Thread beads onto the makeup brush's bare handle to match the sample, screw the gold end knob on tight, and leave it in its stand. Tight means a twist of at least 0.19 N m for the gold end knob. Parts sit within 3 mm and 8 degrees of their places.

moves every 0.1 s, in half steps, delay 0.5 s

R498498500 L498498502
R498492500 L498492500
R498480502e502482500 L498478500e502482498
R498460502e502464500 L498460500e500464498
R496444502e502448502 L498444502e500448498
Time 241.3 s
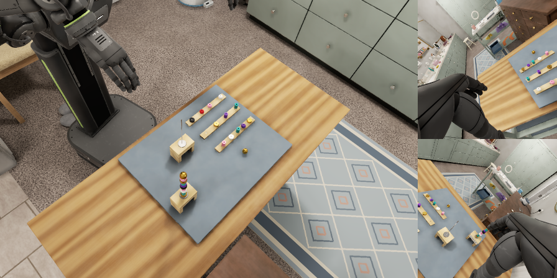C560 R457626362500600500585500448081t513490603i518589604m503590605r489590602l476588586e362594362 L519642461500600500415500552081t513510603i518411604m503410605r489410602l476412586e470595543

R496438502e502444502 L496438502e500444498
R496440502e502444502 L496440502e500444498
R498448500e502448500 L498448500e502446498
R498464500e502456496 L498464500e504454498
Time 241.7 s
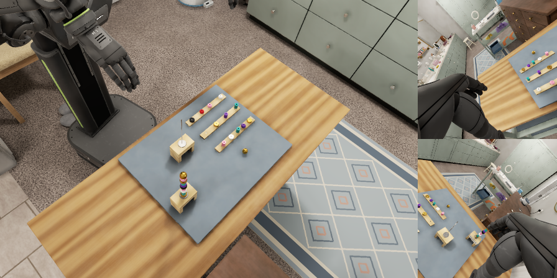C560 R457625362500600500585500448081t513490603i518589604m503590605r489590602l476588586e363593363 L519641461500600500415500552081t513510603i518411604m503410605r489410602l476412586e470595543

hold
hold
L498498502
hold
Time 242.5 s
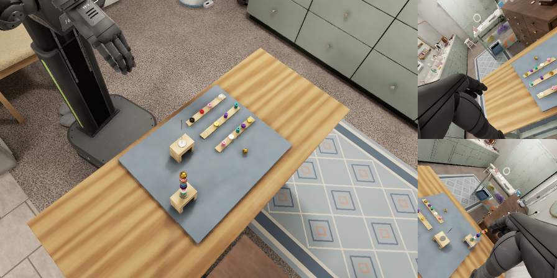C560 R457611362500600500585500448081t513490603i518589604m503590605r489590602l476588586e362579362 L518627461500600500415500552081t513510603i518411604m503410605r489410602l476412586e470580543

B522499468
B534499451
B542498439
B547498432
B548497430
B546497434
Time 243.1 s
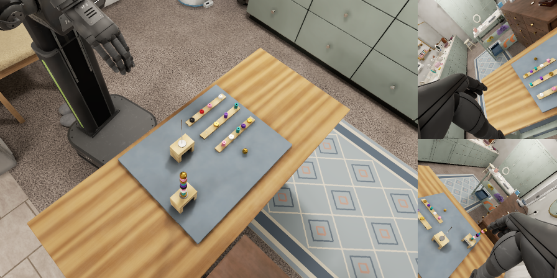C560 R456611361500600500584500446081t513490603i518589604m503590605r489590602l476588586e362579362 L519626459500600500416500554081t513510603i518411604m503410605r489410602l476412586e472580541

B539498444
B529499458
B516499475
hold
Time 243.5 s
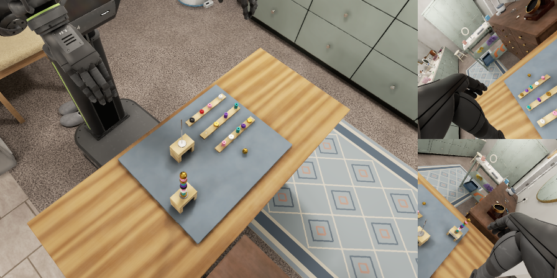C560 R451611340500600500575500433081t513490603i518589604m503590605r489590602l476588586e357579357 L529627426500600500425500567081t513510603i518411604m503410605r489410602l476412586e495580516

hold
hold
hold
hold
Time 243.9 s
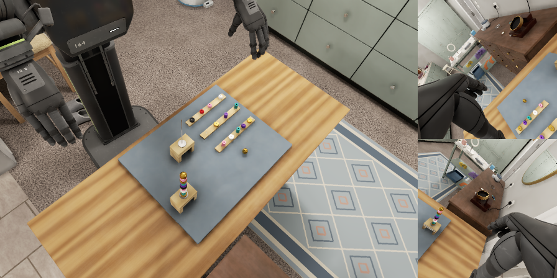C560 R441612319500600501563501422081t513490603i518589604m503590605r489590602l476588586e351579352 L532627392500600500437500578081t513510603i518411604m503410605r489410602l476412586e513580487

hold
hold
hold
hold
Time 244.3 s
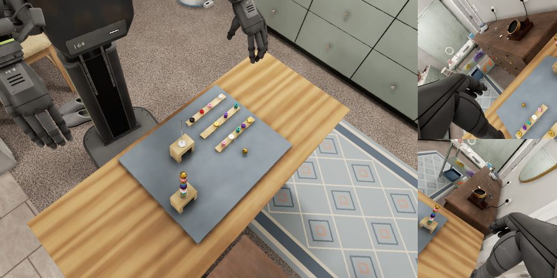C560 R438611319500600500561500421081t513490603i518589604m503590605r489590602l476588586e350579352 L531626390500600500439500579081t513510603i518411604m503410605r489410602l476412586e514580485

hold
hold
hold
hold
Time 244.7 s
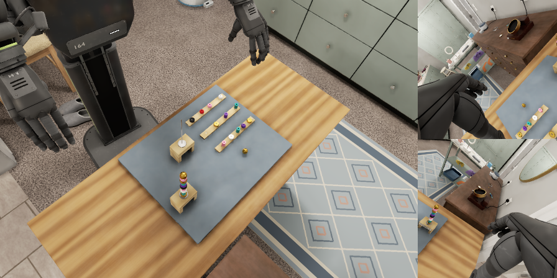C560 R439611318500600500561501421081t513490603i518589604m503590605r489590602l476588586e351579352 L532627389500600500439500579081t513510603i518411604m503410605r489410602l476412586e515580484

Li499500500m500504500r500501500
Li498500500m500524497r500515501l500505502
Li496500500m501545480r500540492l503528506
Li496500500m501545466r502553468l506550491
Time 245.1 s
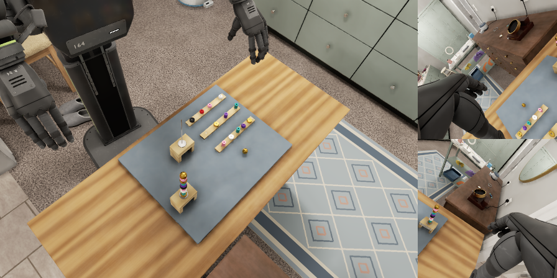C560 R439611318500600500561500421081t513490603i518589604m503590605r489590602l476588586e351579352 L531627390500600500439500579081t513510603i518411604m503410605r489410602l476412586e515580484

Lm501527463r502538454l506548467
Ll502527462
Ll501505473
Lm500500496l501499492
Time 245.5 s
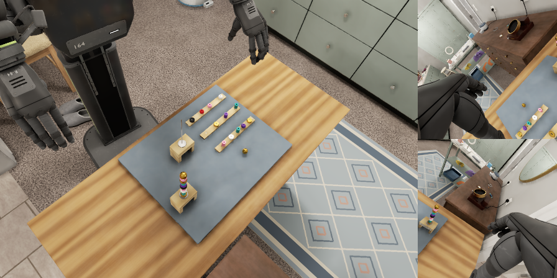C560 R439611318500600500561500421081t513490603i518589604m503590605r489590602l476588586e351579352 L531627389500600500439500579081t513510603i517411604m503418605r489414603l476413586e514580484

Lm500500498r500500498l501500498
L502498506l501500499
L511498513498496500500
L524498529498490498500e497504520
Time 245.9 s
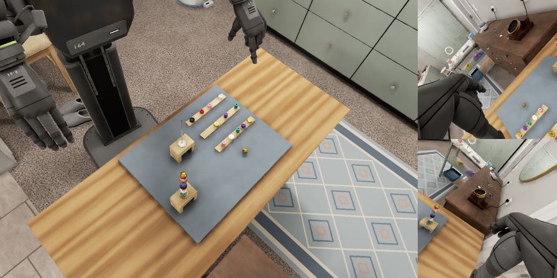C560 R439611318500600500561500421081t513490603i518589604m503590605r489590602l476588586e351579352 L531627389500600500439500579060t513511603i513412604m505463566r491467560l482469561e514580484

L537498546496482498500l500499499e492504535
L550498563494476498500e489508549
L561502578492470499500e488516563
L568508594490466501500e489526573
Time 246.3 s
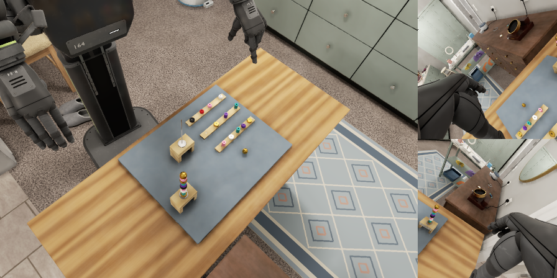C560 R439611318500600500561500421081t513490603i518589604m503590605r489590602l476588586e351579352 L531627390500600500439500579060t513511603i513412604m505463562r491467556l482468552e515580484

L571518604488464503500e487536581
L567530610486462507500e487548585
L559546608485462511500e489562585
L545564599483464515500
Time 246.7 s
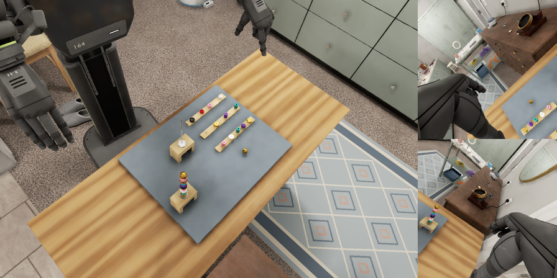C560 R439611318500600500561500421081t513490603i518589604m503590605r489590602l476588586e351579352 L537626396501600498432502574060t513511603i513412604m505463562r491466555l482468550e514581490

L529580580481470517500e500588568
L512592555481476521500e508598556
L494600526481482523500e517606539
L472604496483490523500e525610518
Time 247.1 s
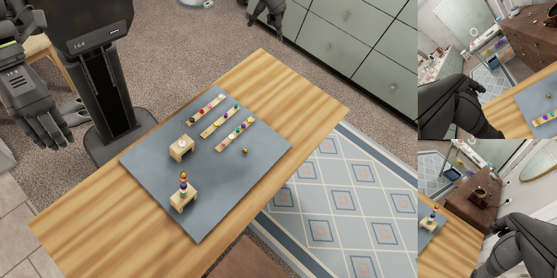C560 R439611318500600500561500421081t513490603i518589604m503590605r489590602l476588586e351579352 L550630414499599489417505556060t513511603i513412604m505463562r491466555l482467550e512588503

L454600465483498523500e532610502
L436592438485508519500e541604479
L423578419487514517500e548588463
L412564408491520513500e549568447
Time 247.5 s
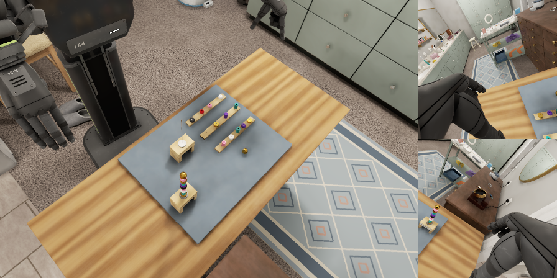C560 R439611319500600500561500421081t513490603i518589604m503590605r489590602l476588586e351579352 L555643426491597477409501540060t513511603i513412604m505463562r491466555l482467550e511602517

L404548406494524506500e548552435
Re500500500 L402536410496526502500e545534429
L403526420498528496500e543518427
Re500498502 L409518430499526492500e537498427
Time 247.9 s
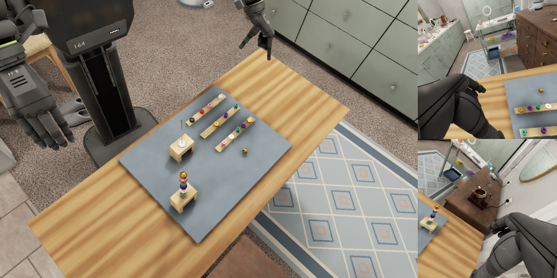C560 R439611319500600500561500421081t513490603i518589604m503590605r489590602l476588586e351579352 L548660420479592467409493540060t513511603i513412604m505463562r491466555l482467550e516620518

Re502498502 L418514441503526488500e534484430
L431510456505522488500e526476438
L444506470505518488500e519472449
L455506479505516488500e515468459
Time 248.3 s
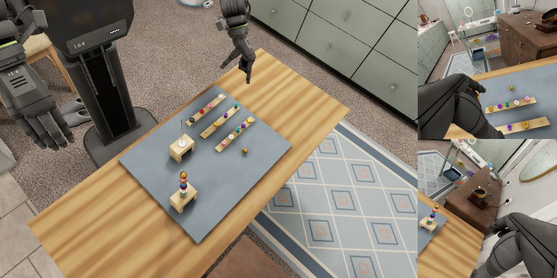C560 R439611318500600500561500421081t513490603i518589604m503590605r489590602l476588586e351578352 L532669404471590468415491552060t513511603i513412604m505463562r491466555l482467550e524630509

L465504486503512488500e510470465
L476502494503510490500e506476476
L484502497501506492500e503480482
hold
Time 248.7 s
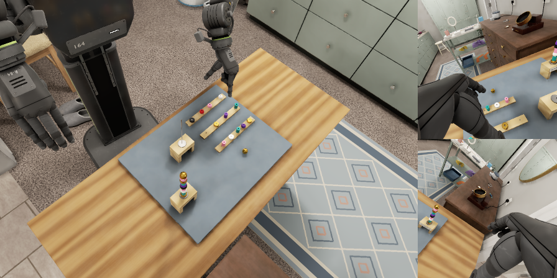C560 R439611318500600500561500421081t513490603i518589604m503590605r489590602l476588586e351578352 L519671395472592473423496564060t513511603i513412604m505463562r491466555l482467550e529629497

hold
hold
L498498502502500500500
hold
